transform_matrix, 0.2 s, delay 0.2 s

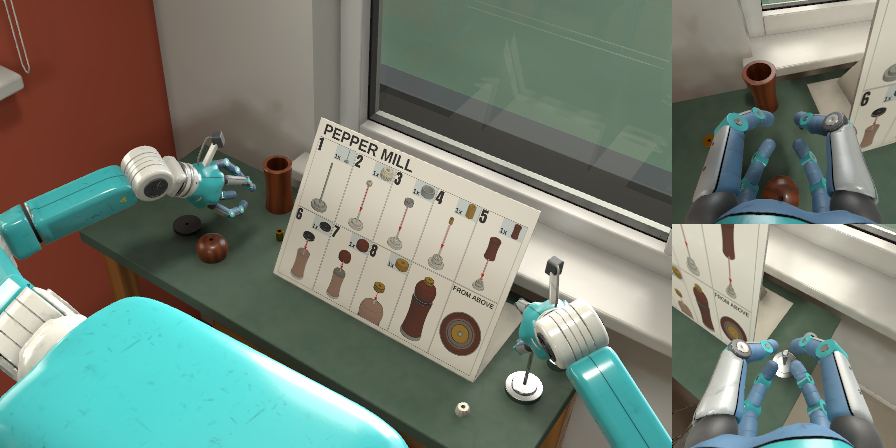R 531 -191 156, 60 34 -72, -9 -87 -49, 23, tips 0 -18 123, 19 0 123, 0 19 123, -19 0 123. L 573 402 123, 77 -25 -59, 18 -80 57, 34, tips 0 24 123, 24 0 123, 0 -24 123, -24 0 123. Camera -353 -406 1121, 63 41 -66, 54 -84 0
right matrix: 0.792 -0.091 0.604 0.531 -0.362 -0.866 0.344 -0.191 0.492 -0.491 -0.719 0.156; gripper: 0.023; thumb: 0.000 -0.018 0.123; index: 0.019 0.000 0.123; middle: 0.000 0.019 0.123; ring: -0.019 0.000 0.123
left matrix: 0.614 0.180 0.768 0.573 0.542 -0.803 -0.246 0.402 0.573 0.567 -0.591 0.123; gripper: 0.034; thumb: 0.000 0.024 0.123; index: 0.024 0.000 0.123; middle: 0.000 -0.024 0.123; ring: -0.024 0.000 0.123

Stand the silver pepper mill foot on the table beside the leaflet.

right matrix: 0.792 -0.092 0.604 0.532 -0.362 -0.866 0.344 -0.192 0.492 -0.491 -0.719 0.157; gripper: 0.011; thumb: 0.000 -0.011 0.123; index: 0.013 0.000 0.123; middle: 0.000 0.013 0.123; ring: -0.013 0.000 0.123
left matrix: 0.575 0.202 0.793 0.612 0.573 -0.792 -0.213 0.356 0.584 0.577 -0.571 0.068; index: 0.023 0.000 0.123; middle: 0.000 -0.023 0.123; ring: -0.023 0.000 0.123
